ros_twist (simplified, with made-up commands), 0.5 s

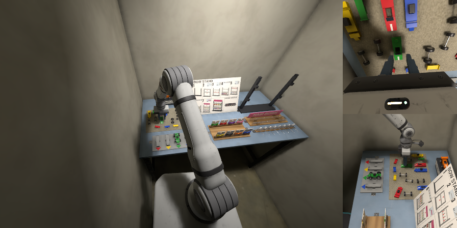R 612 190 849, -2 -1 -100, 4 -100 1, 32. Base. Head -3 48. Camera 4 147 1562, 67 -4 -74, -5 -100 0

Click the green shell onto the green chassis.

twist: {linear: {x: 0.015, y: 0.008, z: -0.004}, angular: {x: 0.00, y: 0.00, z: 0.00}}
gripper: {position: 0.032}
cmd_vel: {linear: {x: 0.000, y: 0.000}, angular: {z: 0.000}}
head: {pan: 0.00, tilt: 0.00}
